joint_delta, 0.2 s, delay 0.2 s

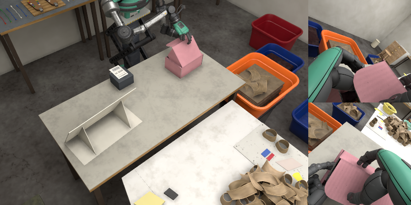R joints 66 20 -65 105 31 -92 73, 503 37 190, 2 13 -99, 100 -3 2, 69, tips 15 5 124, 24 89 126, 6 90 125, -10 40 66, -21 39 60. L joints 5 13 -40 112 -61 -69 153, 517 100 134, 93 -27 -24, -27 -96 1, 0, tips 15 -41 124, 25 -54 125, 7 -54 125, -10 -43 56, -22 -42 51. Torso joints 285. Base. Camera 1463 -1200 1341, -46 46 -76, 70 71 1

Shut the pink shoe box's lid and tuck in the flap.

R497501501499502502501498t500501500i500499499m500497501r500500500l500500500 L503498500500503498492502t500503500i500497500m500497500r500500500l501500501 B500500500
